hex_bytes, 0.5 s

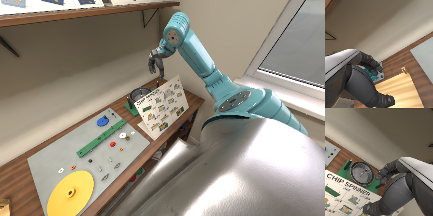R -26 280 480, 0 100 0, -55 0 83, 60, tips 15 9 125, 24 84 126, 6 84 125. L -558 240 -122, 0 100 0, 89 0 -45, 60, tips 15 -9 125, 23 -84 126, 7 -85 126. Base. Head -49 48. Camera 703, 0 74 67, 100 0 0

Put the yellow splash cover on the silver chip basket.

8008008008008008006068008008008008008008008008008008008008008008005F780080080080080080080080080074D87EBB6800800
